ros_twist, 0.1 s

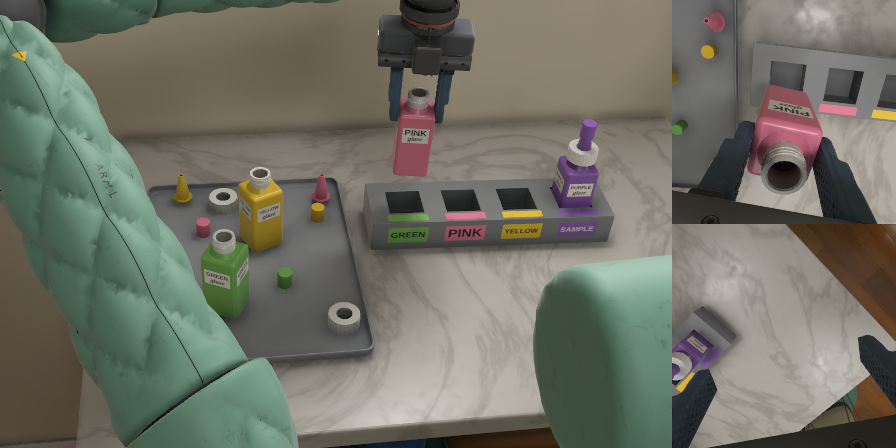R 760 -236 281, 0 0 -100, -34 -94 0, 110. L 722 182 207, 0 1 -100, 8 -100 -1, 45. Camera -261 214 829, 77 5 -64, 10 -99 4

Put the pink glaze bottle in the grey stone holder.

right_twist: {linear: {x: 0.000, y: -0.004, z: -0.001}, angular: {x: 0.00, y: 0.00, z: 0.00}}
right_gripper: {position: 0.110}
left_twist: {linear: {x: 0.084, y: -0.213, z: -0.079}, angular: {x: -0.01, y: 0.02, z: 0.25}}
left_gripper: {position: 0.041}
